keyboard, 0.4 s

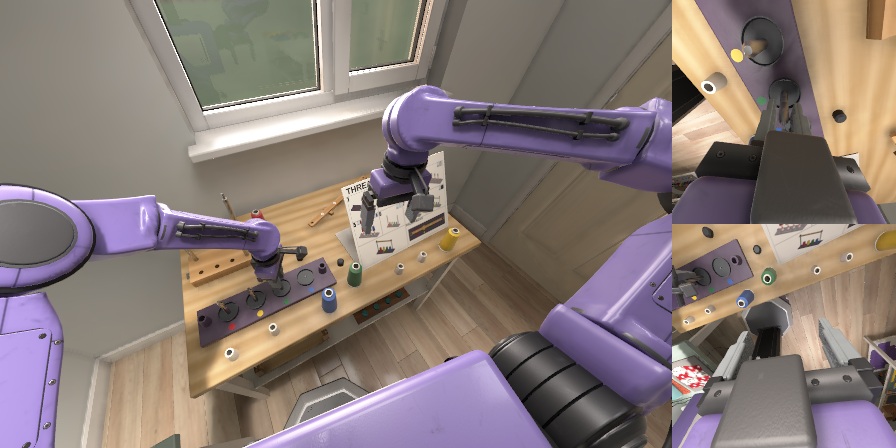R 112 353 317, 0 100 0, 95 0 31, 94. L -174 614 313, 1 100 0, 7 0 100, 22. Base. Camera 698, 0 76 65, 100 0 0

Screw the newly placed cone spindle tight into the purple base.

L> x22
